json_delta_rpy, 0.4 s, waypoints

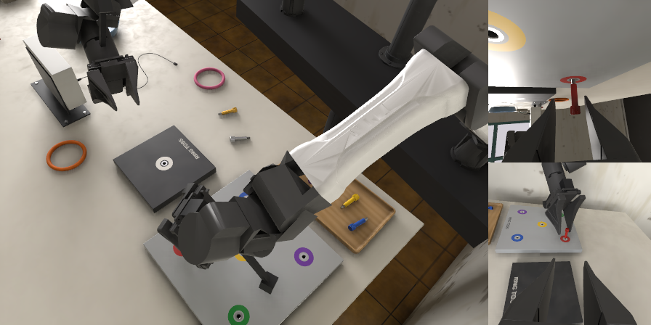R 613 -61 969, 8 93 -36, 99 -5 10, 36. L 620 167 849, 41 -68 -60, 85 53 -2, 36. Camera 687 411 1406, -34 -48 -81, -85 53 4

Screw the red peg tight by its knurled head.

{"right": {"rotation": {"roll": 0.0, "pitch": 0.1, "yaw": 0.0}}, "left": {"position": {"x": 9.0, "y": 5.5, "z": 7.3}, "rotation": {"roll": -1.0, "pitch": -1.4, "yaw": 28.0}}}
